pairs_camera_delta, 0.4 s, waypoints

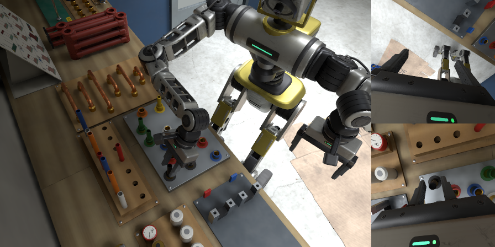R -51 139 894, -38 71 59, -53 -69 49, 36. L 333 94 738, -4 59 80, -75 -55 37, 110. Base. Camera 1682, 4 -59 -81

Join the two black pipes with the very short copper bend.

R: position x=-1 y=-43 z=-49 rotation rx=+0.5 ry=-0.8 rz=-1.3 | L: position x=+0 y=+1 z=+0 | base forward=+0 left=+0 turn_left=+0.0
